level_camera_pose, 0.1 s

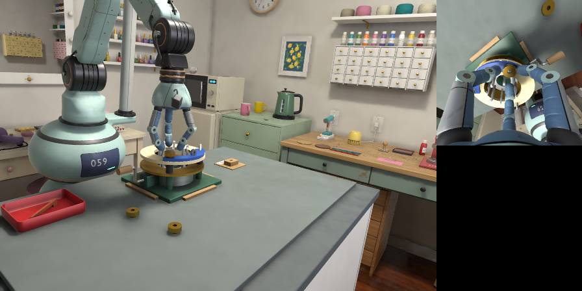R -105 191 724, 0 100 0, -97 0 25, 34, tips 0 -25 146, 22 13 146, -21 13 146. Base. Camera 334, 2 25 97, 100 -7 0
R474548431500600500403500525034t500500500i500500500m500500500 B500500500

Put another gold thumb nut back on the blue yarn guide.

R474547431500600500403500525034m501501500
